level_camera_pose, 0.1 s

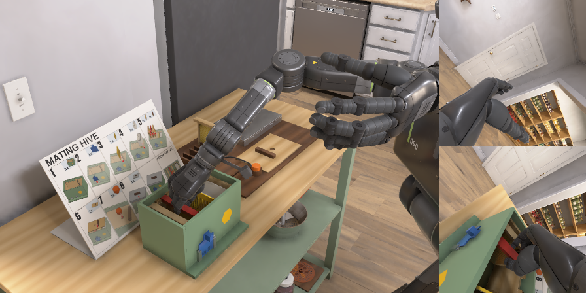R -102 760 910, -30 93 20, -61 -2 -79, 10, tips 15 28 124, 15 63 124, 6 45 63, -10 43 56, -22 42 51. L 129 221 494, -97 -16 20, 23 -16 96, 96, tips 15 12 123, 21 -106 124, 4 -106 125, -13 -107 122, -28 -104 102. Camera 889, 0 53 85, 100 0 0
R474690478470593520439498421010t500500500i500500500m500500500r500500500l500500500 L532555374403484520523484596096t500500500i500500500m500500500r500500500l500500500

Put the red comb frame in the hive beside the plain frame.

R474689477470593520439498421012i499503500l500500501
